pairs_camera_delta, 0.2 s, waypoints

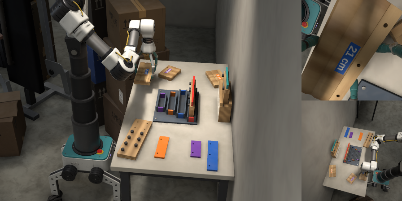R -14 -159 2527, 0 82 57, 99 9 -13, 96, tips 0 -69 199, 38 28 199, -39 28 199. Base. Camera 1381, 0 -82 -57

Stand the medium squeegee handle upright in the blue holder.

position x=+1 y=+1 z=-5 rotation rx=+0.1 ry=-4.1 rz=-2.8 grip=-15 thumb thumb_x=+0 thumb_y=+16 thumb_z=+1 index index_x=-8 index_y=-10 index_z=-1 middle middle_x=+8 middle_y=-10 middle_z=-1 | base forward=+0 left=+0 turn_left=+0.0
